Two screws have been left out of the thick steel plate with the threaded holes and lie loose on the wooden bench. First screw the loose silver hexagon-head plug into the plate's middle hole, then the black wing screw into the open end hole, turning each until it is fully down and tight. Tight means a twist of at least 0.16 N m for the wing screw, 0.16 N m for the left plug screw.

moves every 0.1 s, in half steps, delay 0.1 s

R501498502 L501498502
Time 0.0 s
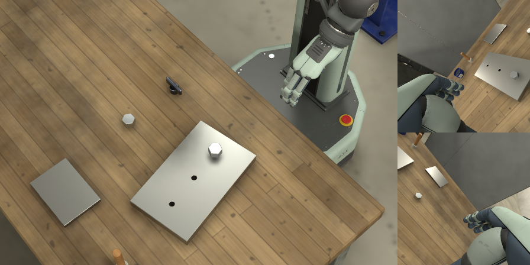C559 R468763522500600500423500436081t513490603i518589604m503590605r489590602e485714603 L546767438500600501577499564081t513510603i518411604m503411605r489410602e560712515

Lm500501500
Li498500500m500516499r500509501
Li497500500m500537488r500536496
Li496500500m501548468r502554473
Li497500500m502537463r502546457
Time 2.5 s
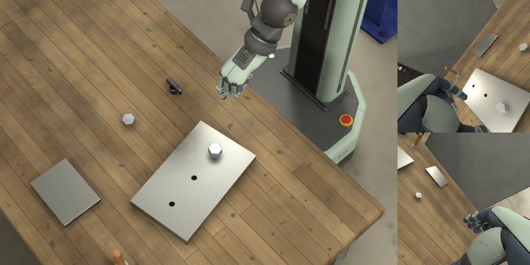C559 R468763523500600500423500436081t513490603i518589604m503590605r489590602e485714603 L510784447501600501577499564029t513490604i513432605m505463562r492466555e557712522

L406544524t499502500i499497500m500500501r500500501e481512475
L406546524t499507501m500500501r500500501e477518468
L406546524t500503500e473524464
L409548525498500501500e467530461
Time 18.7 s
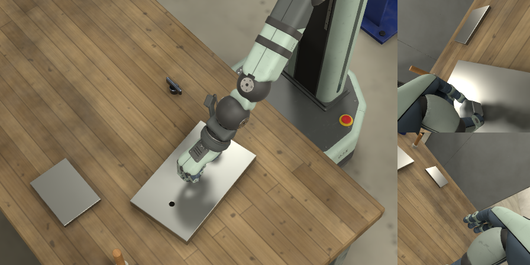C559 R468763522500600500423500436081t513490603i518589604m503590605r489590602e485714603 L490828421502600495589500545012t516478604i512444605m505463553r492465547e550739478

L502502506486602497500
L502502506489600500500
L501502508492598501500e532606434
L502502506494582500500e529612448
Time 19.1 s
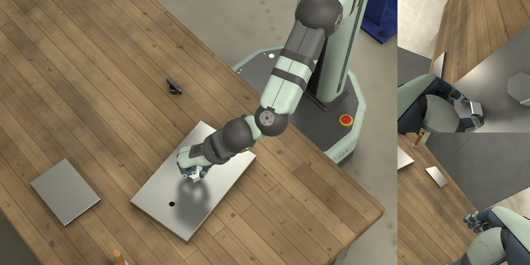C559 R469763522500600500423500436081t513490603i518589604m503590605r489590602e485714603 L490828421496599486595500470012t515479604i512445605m505463553r492464547e555751468

L503502503496560501500
L503502503498534501500
L503502503
hold
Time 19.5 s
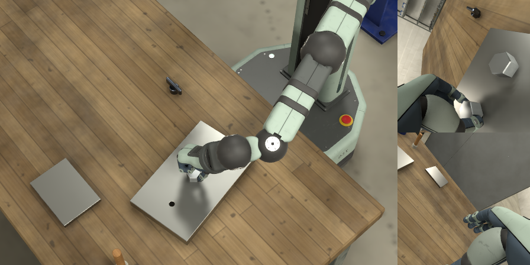C559 R468763522500600500423500436081t513490603i518589604m503590605r489590602e485714603 L490828421489598486577500436012t515479604i513445605m505463553r492464547e559771460

hold
Lt499475491i504524490
L503500501502496499500t499489497i502511497
L503500503502494499500t501500500i499500500
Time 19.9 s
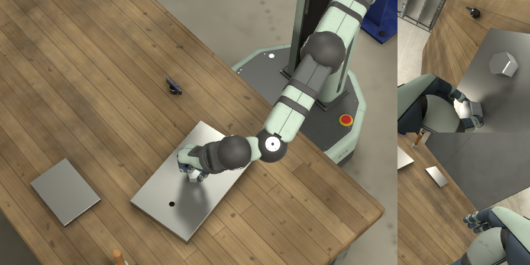C559 R468763522500600500423500436081t513490603i518589604m503590605r489590602e485714603 L490828421489598486577500436012t514479604i515445605m505463553r492464547e559772460

L501502504500494500500t502501500
L500500504500486500500t502501500i498500500
L500498504500474500500t501501500
L498498505502456499500t500502500i500499500
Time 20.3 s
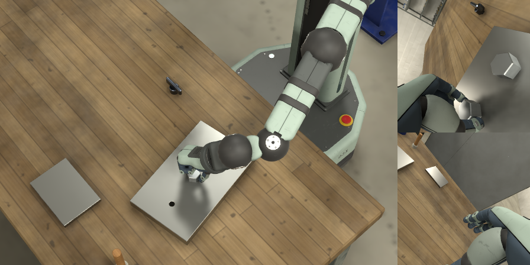C559 R469763522500600500423500436081t513490603i518589604m503590605r489590602e485714603 L490829421490599486582500443016t514481604i512442606m505463553r492464547e559769460

L499496503504436499500t500505500i500495500m500500501r500501501
L501494502506418500500t499507500i500492500m500501505r500501504e482406548
L503496501508404499500i501492499m500501506r500500505
L502498499511400500500t499502500i501496500m500501506r500500506
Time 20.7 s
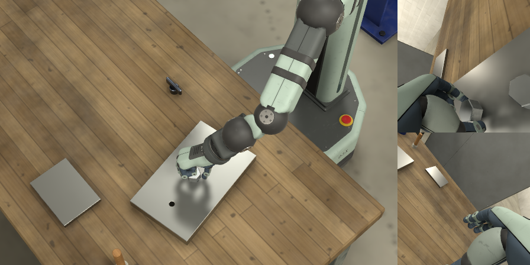C559 R468763522500600500423500436081t513490603i518589604m503590605r489590602e485714603 L490829421499599488600501494024t514486604i512437606m505463556r492465549e555750468

L501498497512400504500t499499500i500499500m500500505r500501505
L502498499514400509500i500501500
L501498502513400512500r500501502
L503498501511400513500i500501500
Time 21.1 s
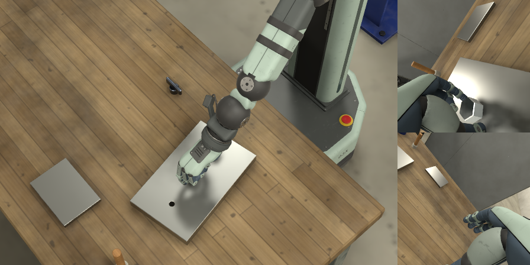C559 R468763522500600500423500436081t513490603i518589604m503590605r489590602e485714603 L491829421500600499576500565025t513487604i513434605m505464562r492466554e551739478

L503498501510400513500r500500501
L503500503506400515500
L502500506501400514500
L502500506499398513500
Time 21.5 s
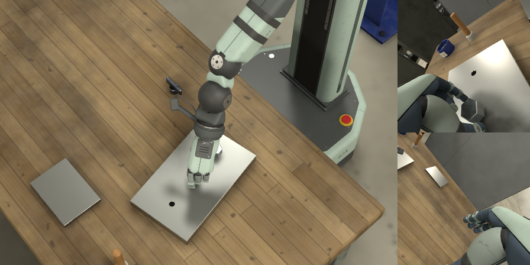C559 R468763522500600500423500436081t513490603i518589604m503590605r489590602e485714603 L491828420489599501509500600025t513487604i513435605m505464562r492466555e544739484

L501500504497400510500
L501500504498408505500
L502502506500418504500e442608527
L500502506501428504500e457616521
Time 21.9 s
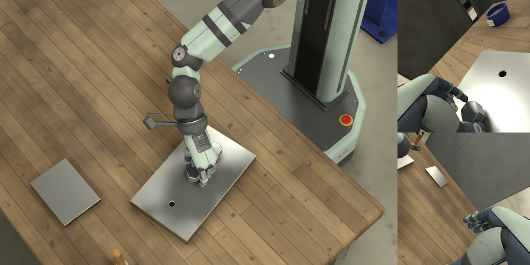C559 R468763522500600500423500436081t513490603i518589604m503590605r489590602e485714603 L491829420487599490440500580025t513487604i513435605m505464562r492466555e532753490

L496498506501444502500
L499498509500464500500
L503500507501484497500
hold
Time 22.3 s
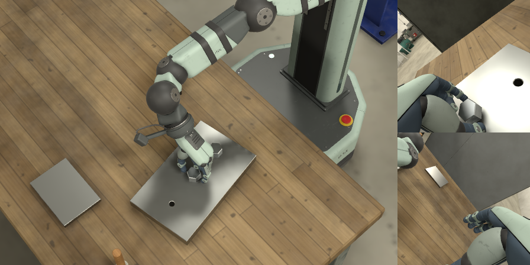C559 R468763522500600500423500436081t513490603i518589604m503590605r489590602e485714603 L491829421491598485415500552025t513487604i513435605m505464562r492466555e526774492

hold
hold
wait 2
L507498501
hold
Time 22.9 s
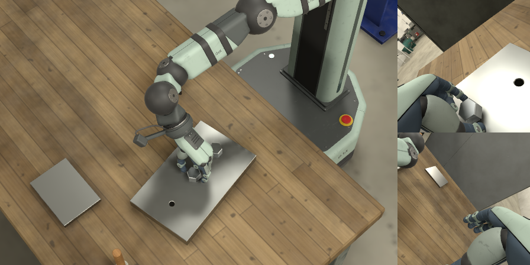C559 R468763523500600500423500436081t513490603i518589604m503590605r489590602e485714603 L491829421492599486415500552025t513487604i513435605m505464562r492466555e526776491

hold
hold
Lt500497500i500503500
L505498502501504502500t500495500i500505500
L506500500499522503500i500505500
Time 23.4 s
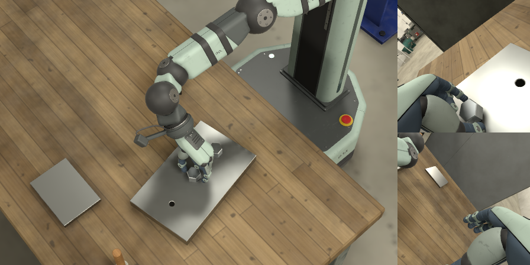C559 R468763522500600500423500436081t513490603i518589604m503590605r489590602e485714603 L491829421491599486415500552023t513485604i513436605m505464562r492466555e526776491

L506498500498534501500t500496500i500505500
L504496505499526498500t500496500i500505500
L504498505500512500500t500501500i500505500
L505500502500504500500i500505500
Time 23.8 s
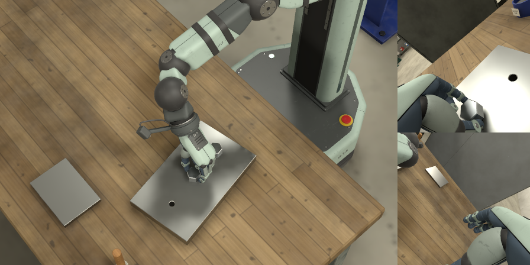C559 R468763523500600500423500436081t513490603i518589604m503590605r489590602e485714603 L491829421488599487426500567016t513481605i513442605m505464562r492466555e527766493

L504500500500506500500t500495499i501505499
L504500499500516500500t501483496i502514495m500500498r500500498
L504498500500528500500t502473492i504523491m500500497
L504498499499550498500t502471490i504525489r500500497
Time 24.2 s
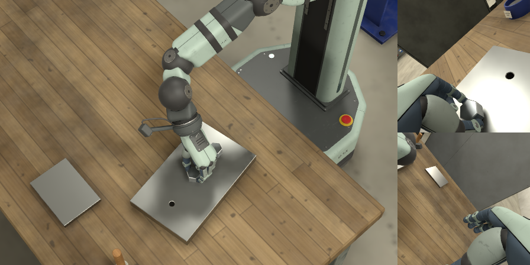C559 R468763522500600500423500436081t513490603i518589604m503590605r489590602e485714603 L491829421487599489433500574014t513481604i513446605m506464561r492466555e528761492

L504498499501572497500m500500497
L501498497502590495500t505472490m500500497r500500498
L502498499503602490500t505473490r500500498
L502498499499606487500m500500497r500500498
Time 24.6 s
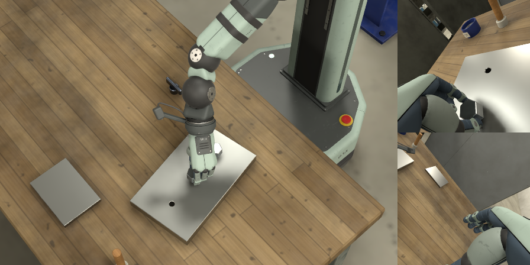C559 R468763522500600500423500436081t513490603i518589604m503590605r489590602e485714603 L491829421487599498486500599012t513480604i514446605m506463557r492466552e538745488

L500498500496606484500
L499498503493606483500m500500498r500500498
L500498504489608483500
L500500506486608486500t501474491m500499498r500500498
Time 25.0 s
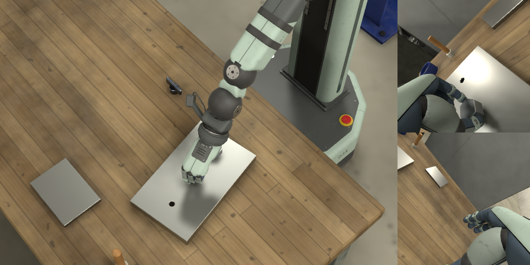C559 R468763522500600500423500436081t513490603i518589604m503590605r489590602e485714603 L491829421498600501562501578012t515479604i513445605m506463555r492466550e548738481

L500500506485608489500
L503500507486608491500
L503500507485606495500t501475491r500499499
L503500507489606500500
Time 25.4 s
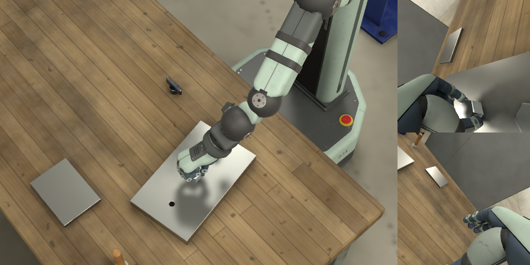C559 R468763522500600500423500436081t513490603i518589604m503590605r489590602e485714603 L490829421500599489600501508012t514478604i513444605m506463553r492466548e554743473

L504502509492602501500i504527488
L505502507494582500500e520616453
L504500505496558500500t502474490r500499499
L506500504498530501500
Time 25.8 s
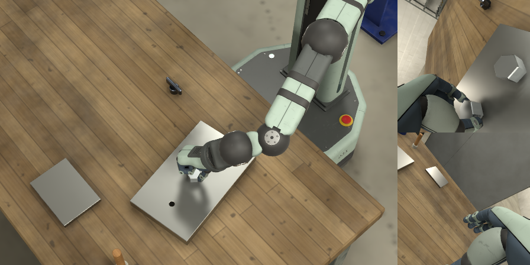C559 R469763522500600500423500436081t513490603i518589604m503590605r489590602e485714603 L490829421490598486582500443013t513479604i514445605m506462553r492465548e559763461

L506500504500508500500
hold
Li503526489
L504498505500500500500
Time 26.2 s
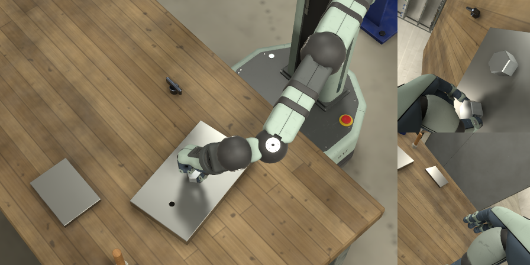C559 R468763522500600500423500436081t513490603i518589604m503590605r489590602e485714603 L490829421488598486577500436012t513479604i514445605m506462553r492464547e559771460

hold
hold
hold
L504500505499496498500t502477492i503524490
L504500505501494497500t501489498i501512497
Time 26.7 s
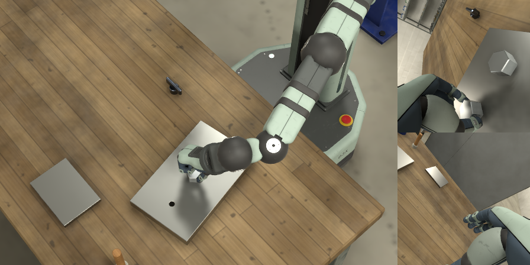C559 R468763522500600500423500436081t513490603i518589604m503590605r489590602e485714603 L490829421487598487576501435012t513478604i514444605m506462553r492464547e559772460

L504500505501494497500t500501500i499500500
L504500505499492498500i499499500
L502500506499486498500
L500500504502476499500t501501500i501500500
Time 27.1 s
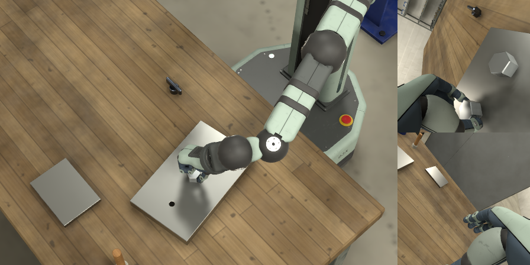C559 R468763522500600500423500436081t513490603i518589604m503590605r489590602e485714603 L491829421489598486579500438015t513480604i513442606m506462553r492464547e559769460

L498500505502456499500t501502500i501499500
L499498503504436499500t501506500i501495500m500500501r500501501
L500494500506418500500t500508500i500493500m500501505r500501504
L502494499508406499500t499506500i499495500m500502506
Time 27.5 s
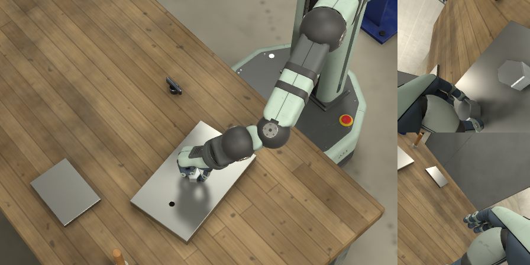C559 R469763522500600500423500436081t513490603i518589604m503590605r489590602e485714603 L490829421495599486594500467018t513482604i514440606m506462553r492464547e557755465

L502496499511402500500t499502500m500501506r500501505
L502498499512402504500m500500505r500501505
L502498499514402507500
L502498499513402510500t500499500r500500503
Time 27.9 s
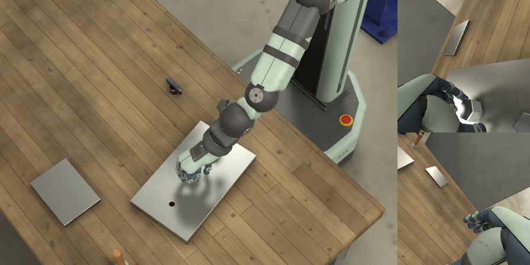C559 R468763522500600500423500436081t513490603i518589604m503590605r489590602e485714603 L491829421502600494592500539025t513487604i513435606m506464560r492466552e552741476

L503498501511402513500
L503498501509402516500
L503500503506402515500
L503500503503400514500
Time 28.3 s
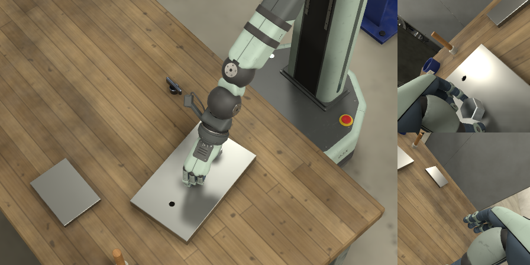C559 R468763522500600500423500436081t513490603i518589604m503590605r489590602e485714603 L491829421494600502540501592024t513487604i513435606m506464562r492466555e546738483

L503498503501400513500
L504500505498402512500
L502500506499406507500
L501502504500412504500e438610527
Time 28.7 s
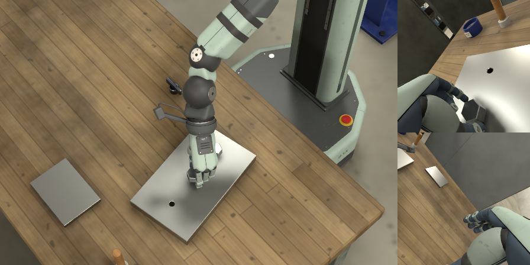C559 R468763522500600500423500436081t513490603i518589604m503590605r489590602e485714603 L492829420485599494466500594024t513486604i513435606m506464562r492466555e536746488

L500500504499426503500
L499498507500446500500e471612509
L499500509502470499500
L502500506500490500500
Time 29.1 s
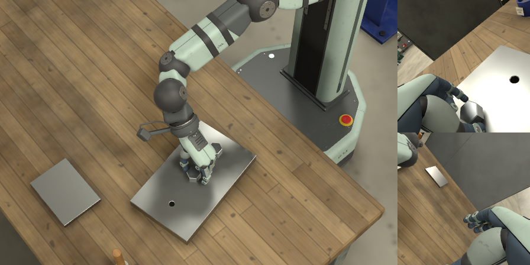C559 R468763522500600500423500436081t513490603i518589604m503590605r489590602e485714603 L491829420489598486421500561024t513487604i513435606m506464562r492466555e526769493

L505498502500498500500
hold
hold
L504500500500502500500i500502499
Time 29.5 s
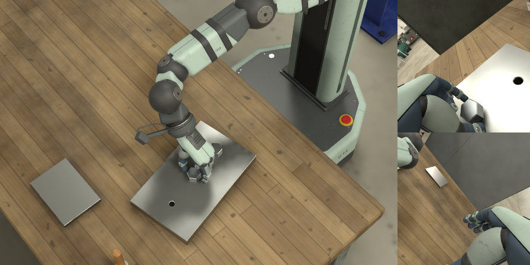C559 R468763523500600500423500436081t513490603i518589604m503590605r489590602e485714603 L491829421490599486418500557024t513487604i513435606m506464562r492466555e526773492

L504500500500504500500t500496500i500506499
L504498500500506500500t500495500i500506500
L505498502498508501500
L503498503499508503500t500496500i500504500
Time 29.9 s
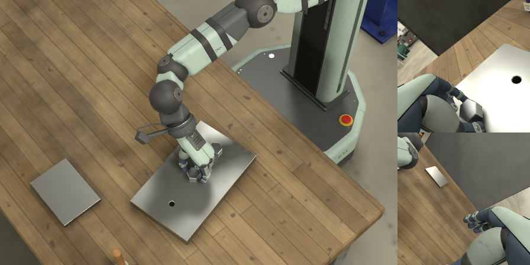C559 R468763522500600500423500436081t513490603i518589604m503590605r489590602e485714603 L491829421490599486419500559020t513484604i513440605m506464562r492466555e526772493

L503498503500506500500t500496500i500505500
L504498500500504500500t500496500i500505500
L504498500500506500500t500499500i500501500
L506500500500516500500t501490498i502510497m500500499r500500499
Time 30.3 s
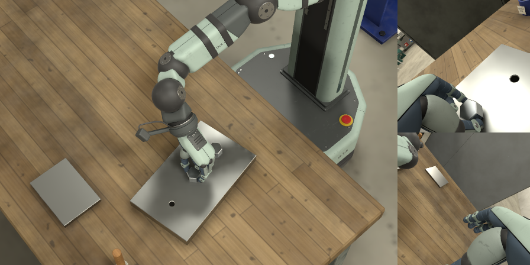C559 R468763523500600500423500436081t513490603i518589604m503590605r489590602e485714603 L491829421489598486422500563015t513481605i513443606m506464562r492466555e526768493

L506500500500530500500t502479494i503520493m500500497r500500497
L506498500501552497500t502471490i504526489
L506498498501574497500i504524489m500500497
L504498499502590495500t502470489i504525489m500500497r500500498
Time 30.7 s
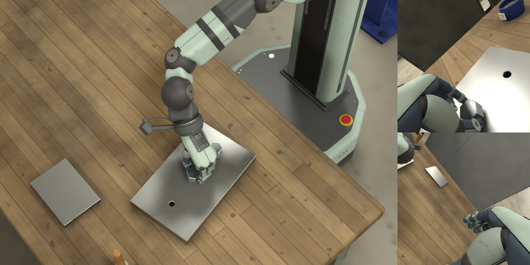C559 R468763523500600500423500436081t513490603i518589604m503590605r489590602e485714603 L491829421487599490440500580013t514481604i513446605m506464560r492466553e530756491

L502498499503602490500r500500498
L502498499501608487500t501471489m500500497r500500498
L501498502499610486500r500500498
L501500502493610483500
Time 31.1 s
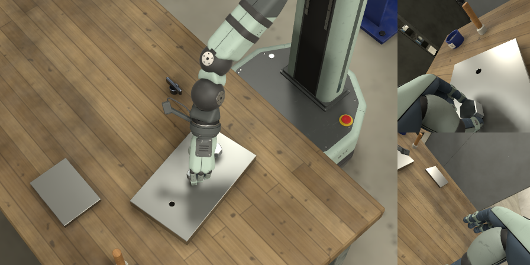C559 R468763522500600500423500436081t513490603i518589604m503590605r489590602e485714603 L491829421490599501511500599012t514479604i513445605m506464557r492466551e543740485

L501500502490610485500t500473490i504527488m500500498r500500498
L501500504488610485500
L502500506484610487500
L504500505484610491500m500499499r500499499
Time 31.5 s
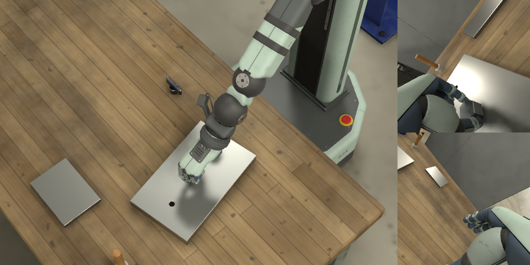C559 R468763522500600500423500436081t513490603i518589604m503590605r489590602e485714603 L490829421501600497581501558012t513479604i514445605m506463554r492466549e551739478

L504500505485610495500
L504502505488608498500
L505502507491604499500e527608438
L504502505494584500500t504473490r499499499e525612449
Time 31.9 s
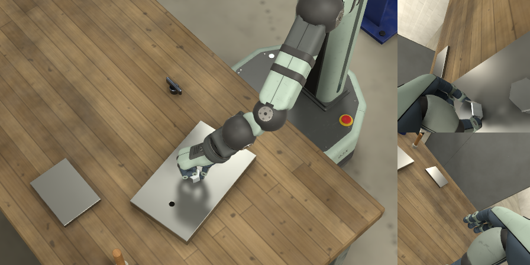C559 R469763522500600500423500436081t513490603i518589604m503590605r489590602e485714603 L490829421496599486598501479012t512479604i515445605m506463553r492465548e556751467

L505502502496560501500
L505500502498530501500
L505500502499508498500
hold
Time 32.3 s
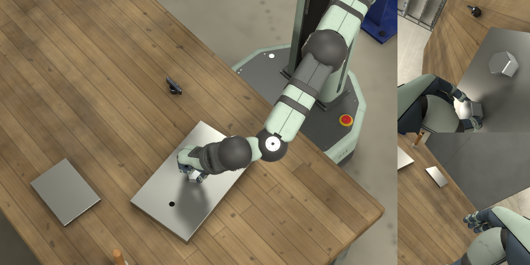C559 R468763522500600500423500436081t513490603i518589604m503590605r489590602e485714603 L490829421488598487577501436013t512479604i515445605m506463553r491464547e559770460

hold
L505502502500498500500t504477492i502522491
L503502503500496500500t501491498i500509498
L503500503499494498500t500501500i499500500
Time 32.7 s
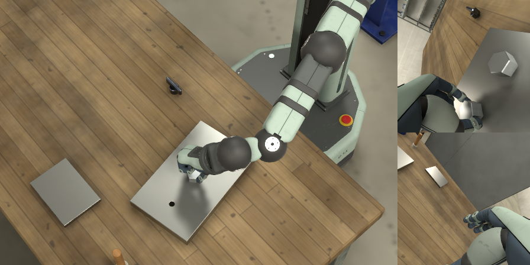C559 R468763522500600500423500436081t513490603i518589604m503590605r489590602e485714603 L490829421488598487577500436013t512479604i515445605m506463553r491464547e559771460

L504500505499494498500i499500500
L501500504500486500500t501501500i500500499
L501500504502472499500t500501500
L500498504504452499500t500503500i500499500
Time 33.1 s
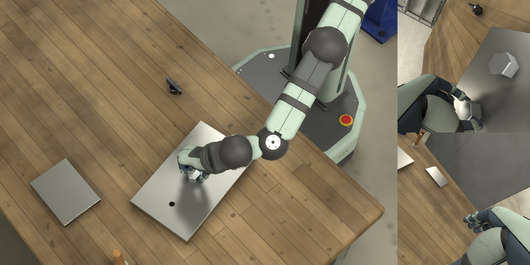C559 R469763522500600500423500436081t513490603i518589604m503590605r489590602e485714603 L490829421489598486581500441015t512480604i515442606m506463553r491464547e559767460

L499496503504430499500t500507500i499494500m500501502r500501502
L500496500506408500500t501507500i498492500m500500505r500501504
L502496499511396500500t501504500m500501506r500501504
L502498499514392503500t501501500i499497500m500501506r501501505
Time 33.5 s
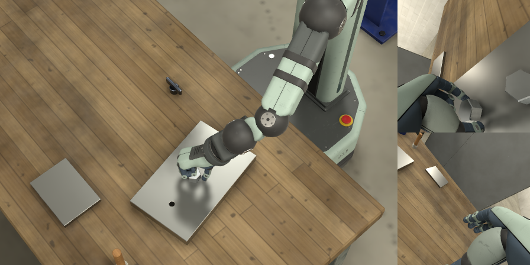C559 R469763522500600500423500436081t513490603i518589604m503590605r489590602e485714603 L490829421498599487599501489023t512486604i514438605m506463555r491465549e556748468

L502498499515390505500t500499500i499500500m500500505r501501504
L502498499514390509500r500501504
L502498499514390514500
L503498501511390517500
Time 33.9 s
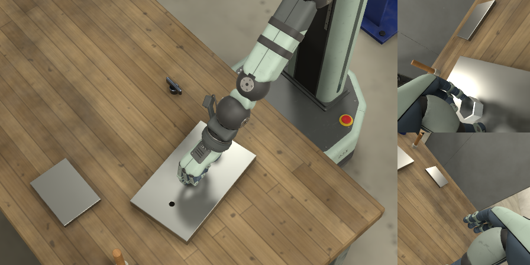C559 R468763522500600500423500436081t513490603i518589604m503590605r489590602e485714603 L491829420500600499574500567025t513487604i513435605m506464562r492466554e551739478

L502500506507390517500
L502500506503390514500
L500500506501390513500
L500500506497396510500
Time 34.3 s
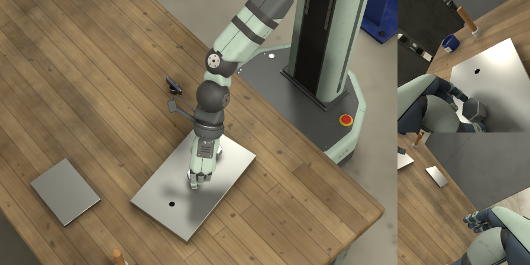C559 R468763522500600500423500436081t513490603i518589604m503590605r489590602e485714603 L492829420488599500499500600025t513486604i513435605m506463562r491466555e542741485

L500502506499402507500e430602534
L499502507500416504500
L497502508501438502500t501498500e459616521
L497504510501464502500
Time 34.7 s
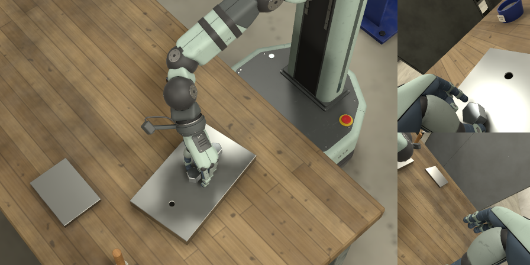C559 R468763523500600500423500436081t513490603i518589604m503590605r489590602e485714603 L492829420488598488432501573026t512487604i513435605m506463562r491466555e529761491

L501500508
hold
hold
hold
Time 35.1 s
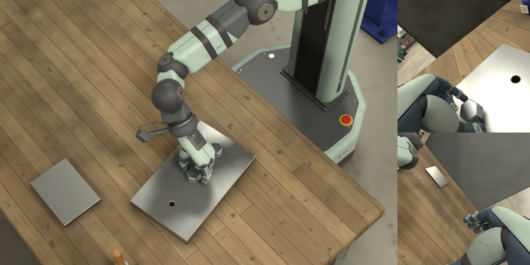C559 R468763523500600500423500436081t513490603i518589604m503590605r489590602e485714603 L491829421489598486421500561024t513486604i513435605m506463562r491466555e526770493

L503500501
Lt500498500i500503500
L505500502500502500500t500495500i500505500
L505498502500506500500i500505500
